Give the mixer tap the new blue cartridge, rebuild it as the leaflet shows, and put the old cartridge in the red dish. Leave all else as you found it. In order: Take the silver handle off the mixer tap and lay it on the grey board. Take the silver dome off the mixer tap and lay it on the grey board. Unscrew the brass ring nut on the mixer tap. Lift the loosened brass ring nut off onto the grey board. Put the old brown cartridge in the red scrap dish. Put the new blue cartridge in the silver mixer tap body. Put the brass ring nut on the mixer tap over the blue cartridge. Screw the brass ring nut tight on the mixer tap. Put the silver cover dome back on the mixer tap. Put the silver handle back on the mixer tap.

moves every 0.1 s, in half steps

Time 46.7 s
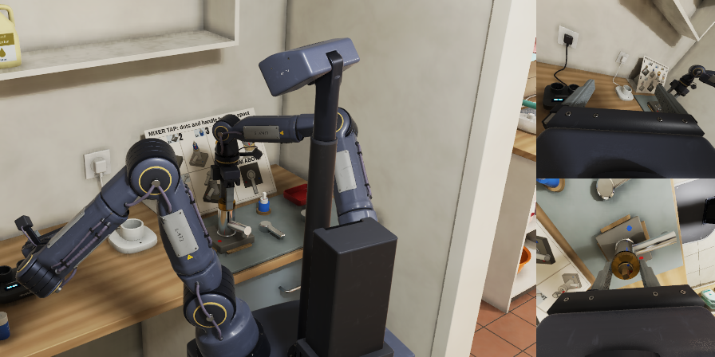C525 R478720677500600500532500405048e550648650 L390685579489507599591460513110e452626530

R502500499500492500490
R502498499500454500490
R502498499500414500500
R502496499500396500500e510522520
R502496499500390500500
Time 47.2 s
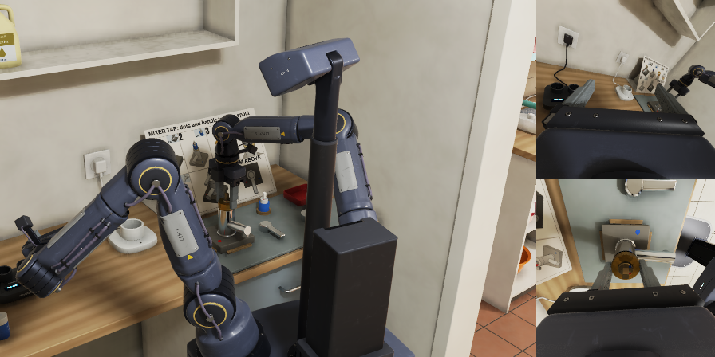C525 R478720677500600500577500436048e552651652 L390685579489507599591460513110e452626530

R502496499500390500500
R502494499500392500500
R502494499500388500500
R502494499500390500500
R502494499500392500500
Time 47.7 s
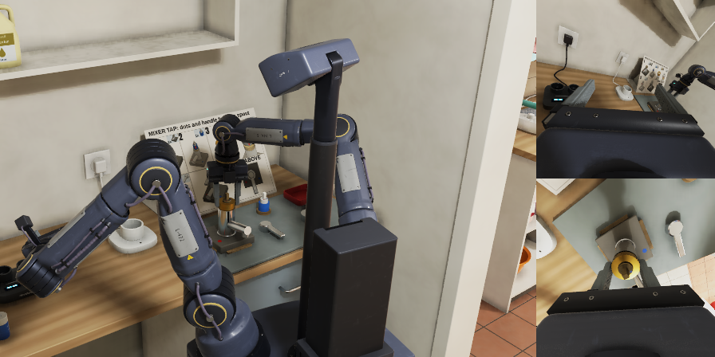C525 R478720677500600500594500534048e554656657 L390685579489507599591460513110e452626530

R502494499500390500500
R502494499500388500500
R500494500501388502500
R500494500501392502500
R500494500500392500500
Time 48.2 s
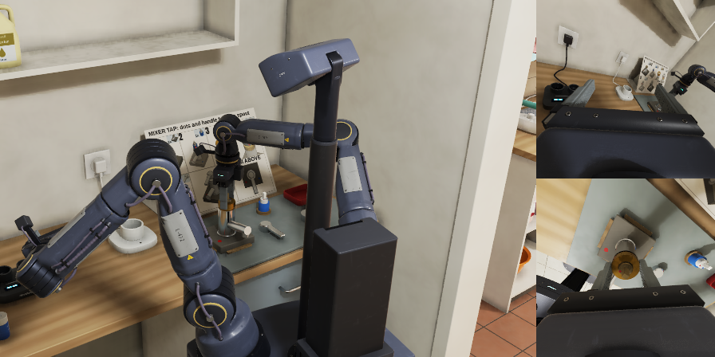C525 R478720677500600500517500599048e555661661 L390685579489507599591460513110e452626530

R499494498500390500500
R499494498499390502500e503526516
R501494498498392501500
R501496498500390500500
R501496498500392500500
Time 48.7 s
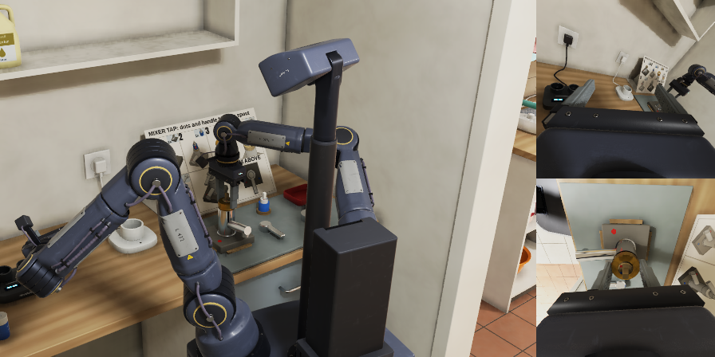C525 R478720678500600500424500565048e555667664 L390685579489507599591460513110e452626530

R501496498500390500500
R501496498498392501500
R501498498498388501500
R501498498500388500500
R502500499500396500500
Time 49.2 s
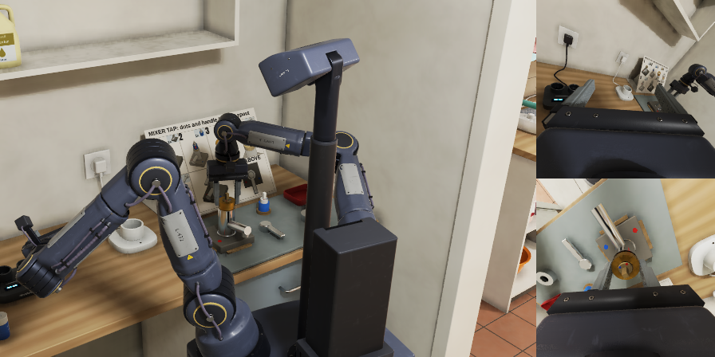C525 R478720677500600500406500466048e555672666 L390685579489507599591460513110e452626530

R502500499500438500500
R504498499500480500500e497510505
hold
R502500499500500500500
R502498499
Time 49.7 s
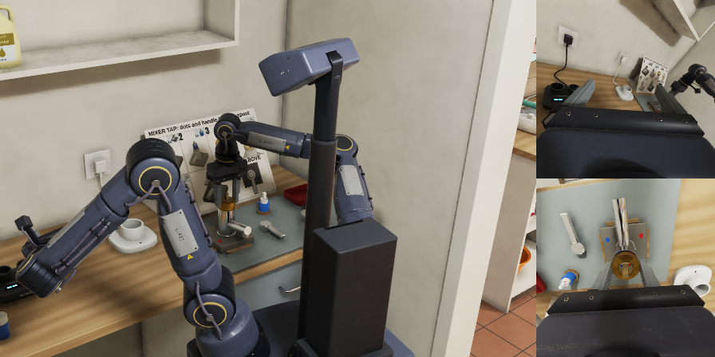C525 R478720677500600500419500441048e555674667 L390685579489507599591460513110e452626530

R502488499
R502476499
R501460498
R504446499
R519444507e507460481
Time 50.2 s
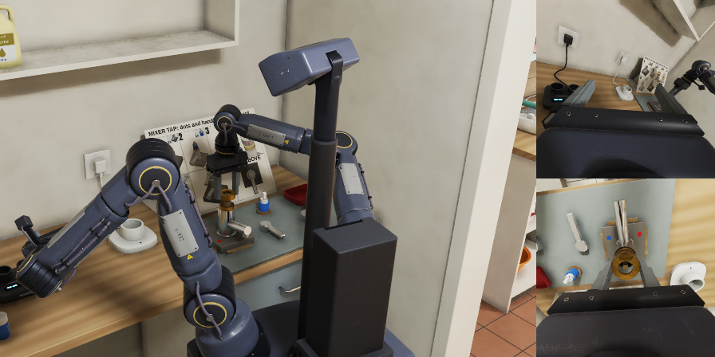C525 R478712678500600500419500441048e554670666 L390685579489507599591460513110e452626530

R536454516500504500500e526460482
R561484530500528500500
R583518542500554500500
R593534548500566500500
R593536546500568500500
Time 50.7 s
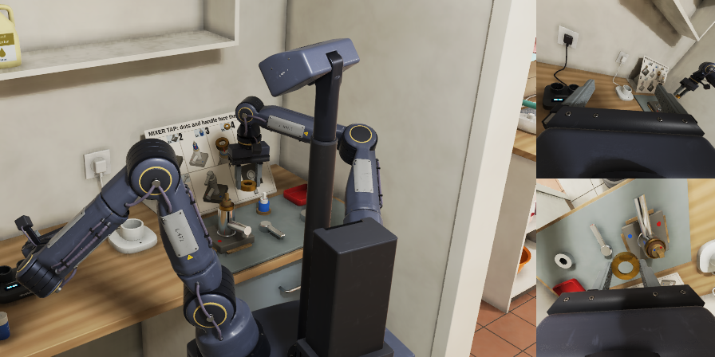C525 R496710687500600500404500471048e569664663 L390685579489507599591460513110e452626530

R591536546500568500500
R588538545500568500500
R588544545500568500500
R581552541500566500500
R563566531500566500500
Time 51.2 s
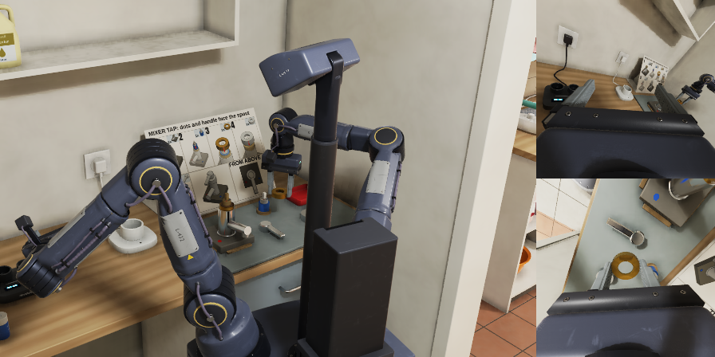C525 R519723700500600500407500536048e587665661 L390685579489507599591460513110e452626530

R546580522500568500500
R524582512502568499500
R511574503502562499500e505524511
R502560499500536500500
R502548499500512500500
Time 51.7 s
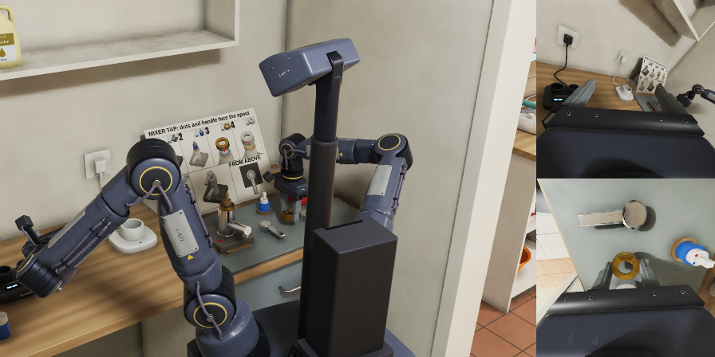C525 R526744703500600500439500579048e591671663 L390685579489507599591460513110e452626530

R501534498
R501520498
R499510498
hold
hold
R502498499
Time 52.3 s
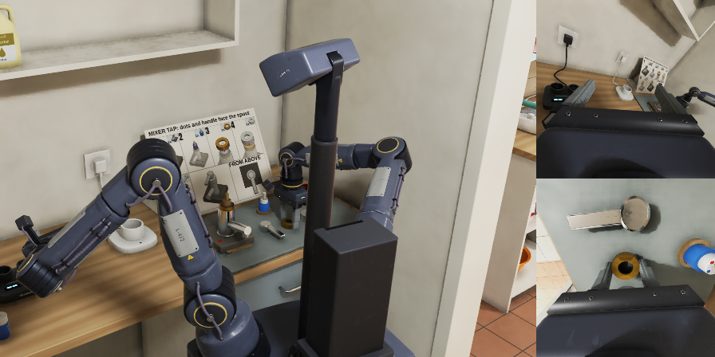C525 R526749703500600500440500580048e591673664 L390685579489507599591460513110e452626530

hold
hold
hold
R499498498500500500522
hold
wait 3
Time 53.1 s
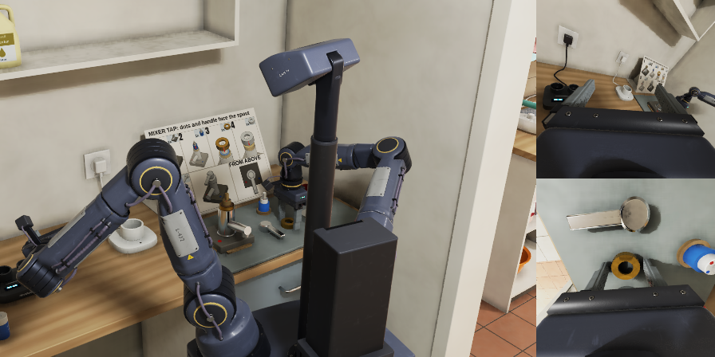C525 R525749703500600500440500580069e591673664 L390685579489507599591460513110e452626530

hold
hold
R502500499
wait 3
R501474498500500500496
R499448498501504502500
R498426499499522504500
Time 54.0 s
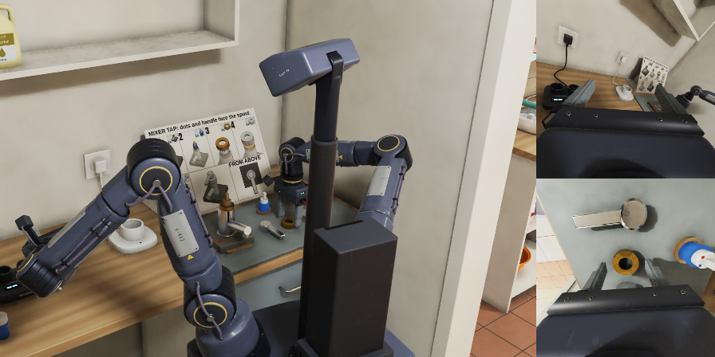C525 R525744703500600500441500581066e591670662 L390685579489507599591460513110e452626530

R497412497498540507500
R485404490498548507500
R469404480498550509500
R447420470498550509500
R430440460498550507500
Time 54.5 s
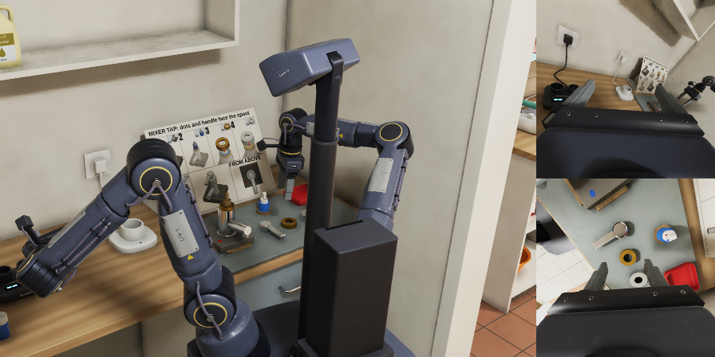C525 R518720699492600500481498598066e588658656 L391685579489507599591460513110e452626530

R418454453498550507500
R415466452499550511500
R413468453505550515500
R411468453511550522500
R417470458513550523500
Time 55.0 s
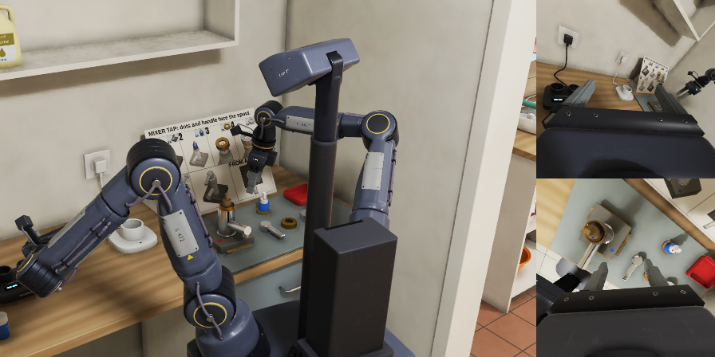C525 R495710686482598509528497596066e578650652 L390685579489507599591460513110e452626530

R425472464513550523500
R437480471514550525500
R449488475514552525500
R466500485513552523500
R482508495513546521500e487484483
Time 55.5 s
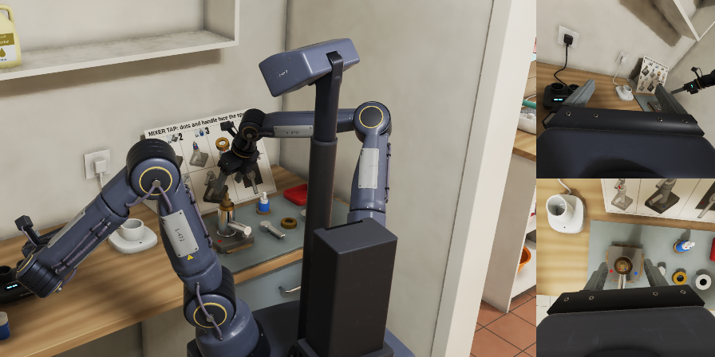C525 R478706679471590533571497570066e571642645 L390685579489507599591460513110e452626530

R493506498506526515500e494494493
R499502498502510506500
R502500499
hold
R502502499500498500465
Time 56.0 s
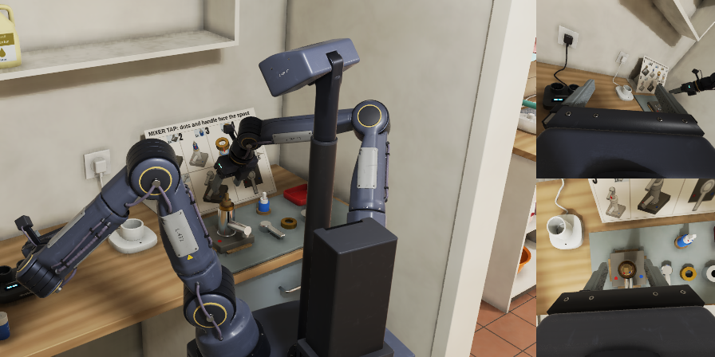C525 R477707679470587539579500561066e571641644 L390685579489507599591460513110e452626530

R504516499
R503532497500500500500
R501532498
R501524498
R503514497
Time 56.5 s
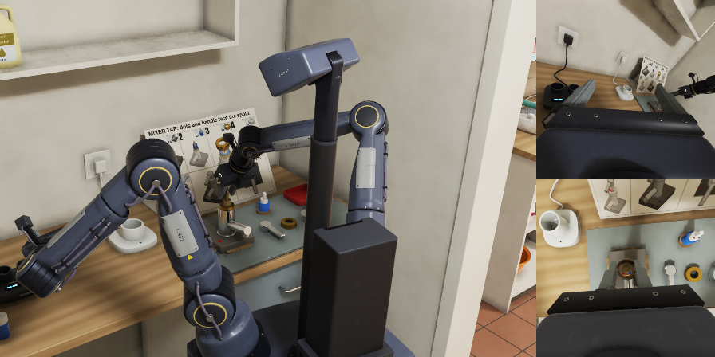C525 R477714679470587539579500562031e570642645 L390685579489507599591460513110e452626530

R504504499
hold
hold
R502498499500500500469
hold
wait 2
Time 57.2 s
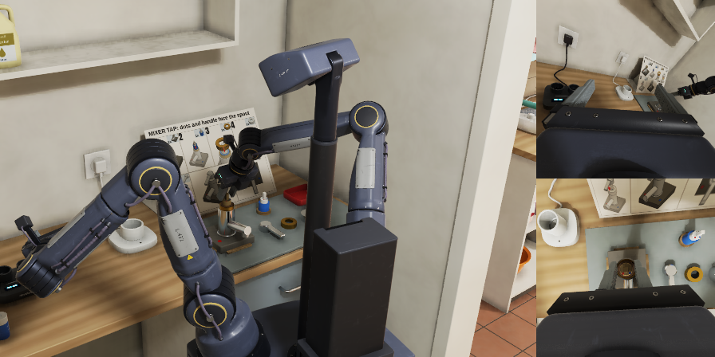C525 R477714679470587539579500562025e570642645 L390685579489507599591460513110e452626530

hold
hold
hold
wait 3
R502488499
R502478499
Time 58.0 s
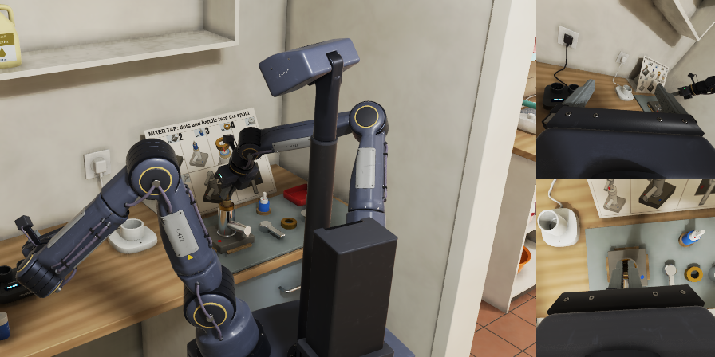C525 R477714679470587539579500561008e570642645 L390685579489507599591460513110e452626530

R501466498
R501456498
R501450498
R505450503
R521462521502506501500
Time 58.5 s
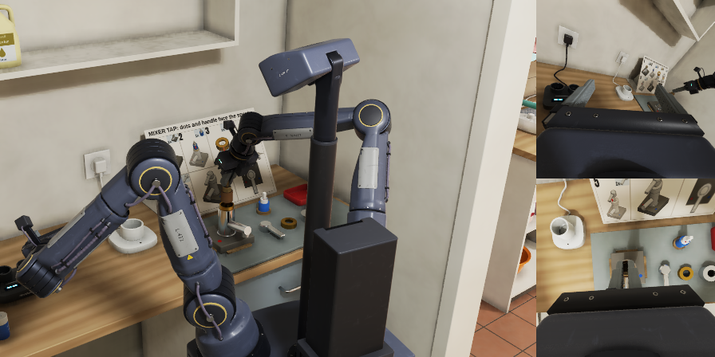C525 R477702679470587539579500562008e571640642 L390685579489507599591460513110e452626530

R540476543502512501500
R558498562502514501500
R570514575504516501500
R576524580504516501500
R576524580504514501500
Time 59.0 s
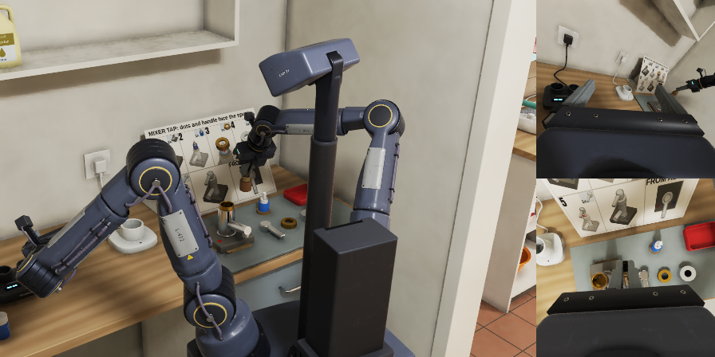C525 R492703697474585545586499551008e579639641 L390685579489507599591460513110e452626530

R573522579505514503500
R573522579503514503500
R575522578502514501500
R576522580504514501500
R573522579504514501500
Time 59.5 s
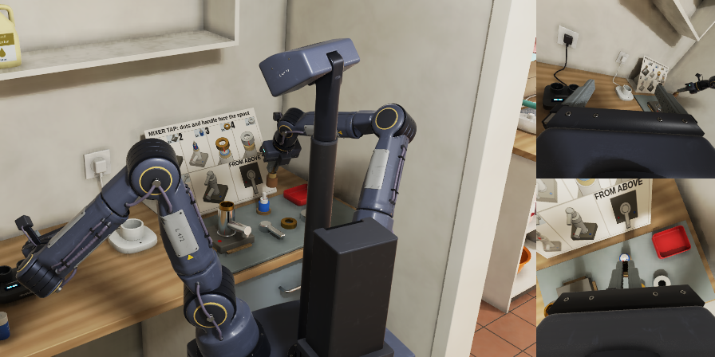C525 R512709719479583551592499539008e586643643 L390685579489507599591460513110e452626530

R573524579504514501500e519528523
R573522579505514503500
R572522575505514503500
R566524570504514501500
R558528562504514501500
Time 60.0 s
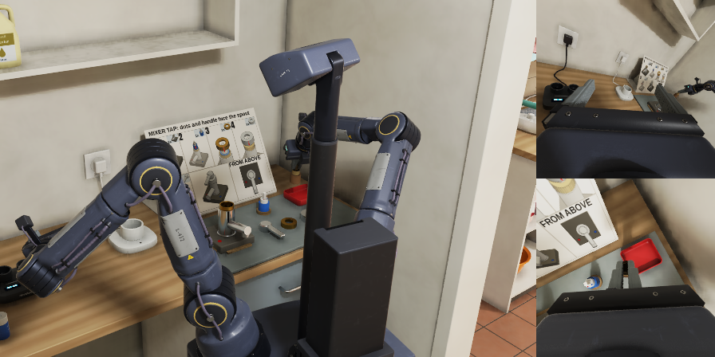C525 R532716741485581556597500526008e590651650 L391685579489507599591460513110e452626530

R545532547504516501500
R532534532504514501500
R520534519
R510528507
R504516501
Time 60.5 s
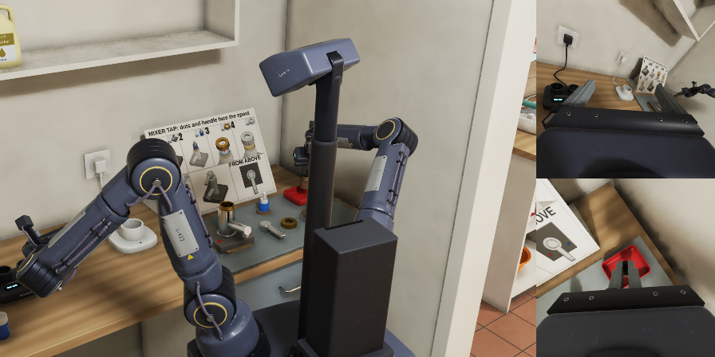C525 R540726750490580559599500517008e590656654 L391685579489507599591460513110e452626530

hold
hold
R499498498
R499500498
R499514498
R498528499
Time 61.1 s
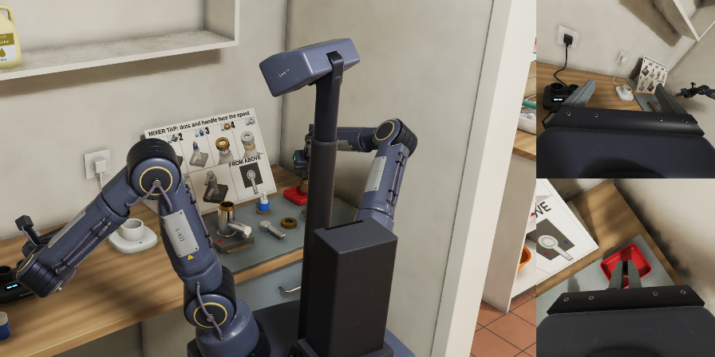C525 R539729750490580559598500517008e589657655 L390685579489507599591460513110e452626530

R495532497
R495526497
R497520497
R499514498
hold
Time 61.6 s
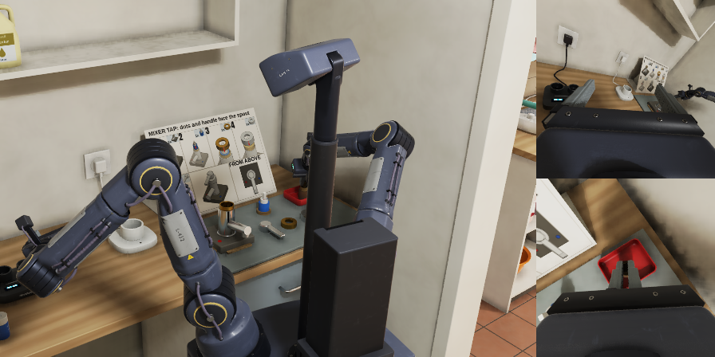C525 R538735750490580559598499517008e588659657 L390685579489507599591460513110e452626530

hold
R501500498
hold
R501500498498502501534
hold
R499500498500500500500
hold
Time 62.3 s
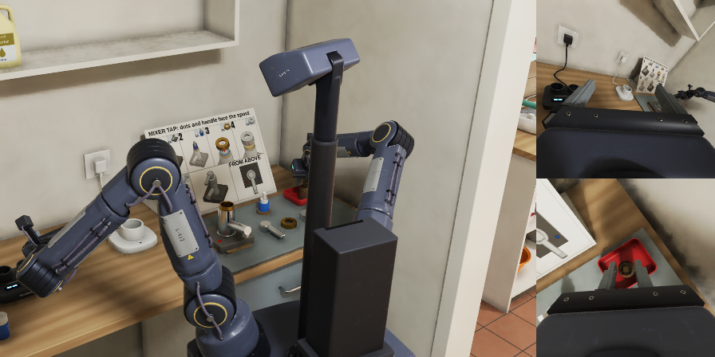C525 R538736750490580559599500517039e588659657 L390685579489507599591460513110e452626530

hold
hold
R502498499
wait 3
R501480498
R499460498500498500500
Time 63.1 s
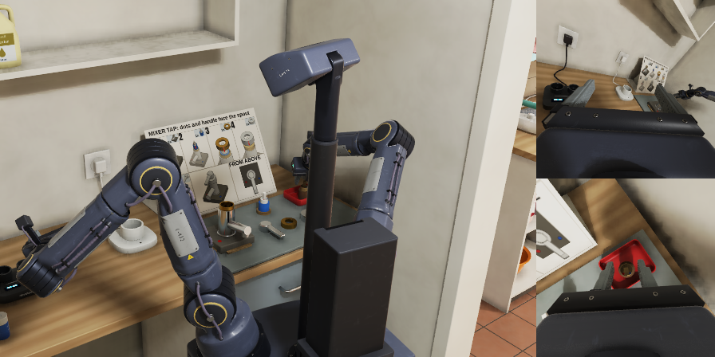C525 R538733750490580559599500517042e588659656 L390685579489507599591460513110e452626530

R494448493498490499500
R483448486496484499500
R459460468495480497500
R433474449493478498500
R417490439493478498500
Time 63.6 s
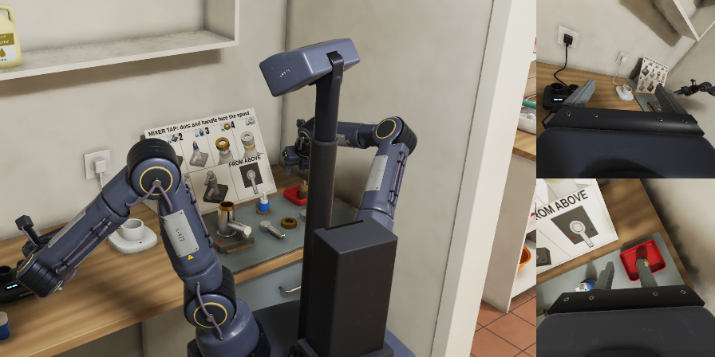C525 R527722741482583553594499533042e589655654 L390685579489507599591460513110e452626530

R415496437495478497500
R420500440495480497500
R430502446493480498500
R443510454493478498500
R456516465493478498500
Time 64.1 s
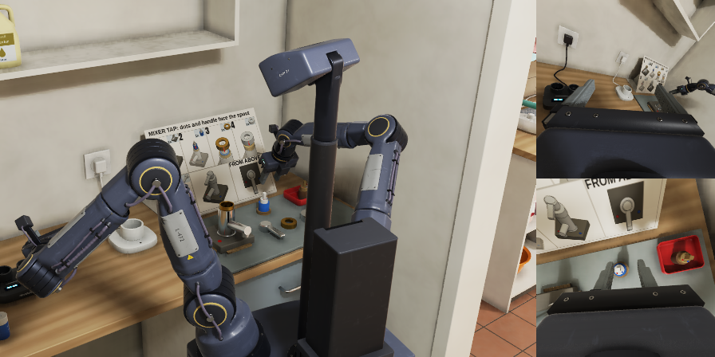C525 R508724727475586544585499552042e583654654 L390685579489507599591460513110e452626530

R472522475493480498500
R483522486496480499500
R494516493
R501504498498496501500
hold
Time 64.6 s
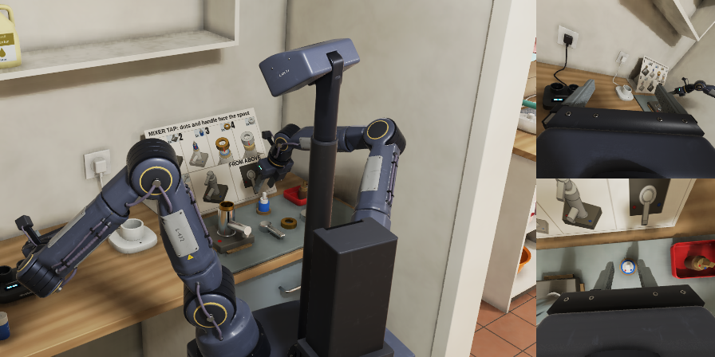C525 R504728724471588537579500561042e583658657 L390685579489507599591460513110e452626530

R502498499
R502502499
R501518502
R501532504
R501534504
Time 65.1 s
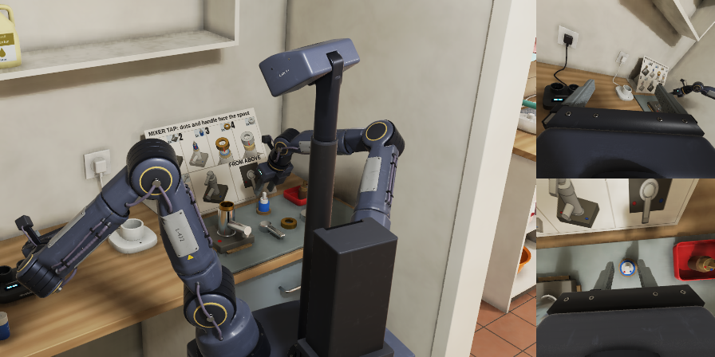C525 R504733725471588537579500561042e583659659 L390685579489507599591460513110e452626530

R503526503
R502514501
hold
hold
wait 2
R501498498502500499460
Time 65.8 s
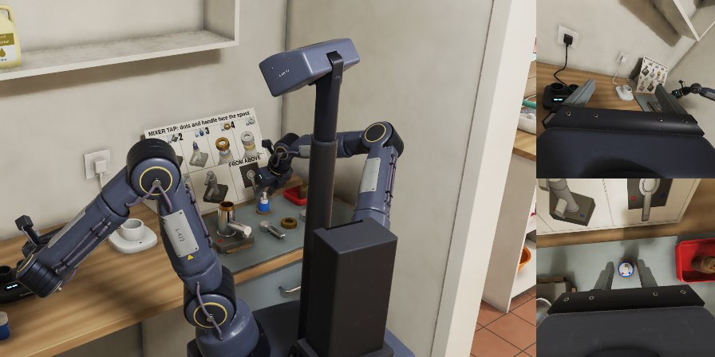C525 R505736725471588537579500561042e582661660 L390685579489507599591460513110e452626530

R501498498502500499460
R499498498500500500460
hold
hold
R502498499500500500469
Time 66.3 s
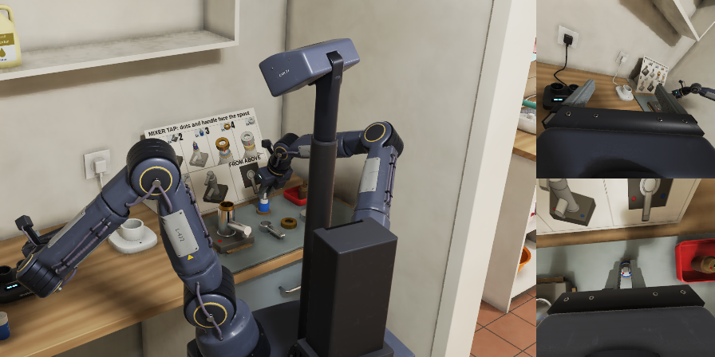C525 R504736725471588538579500561010e582661660 L390685579489507599591460513110e452626530

hold
hold
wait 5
R501474498
R501448498
R498422494
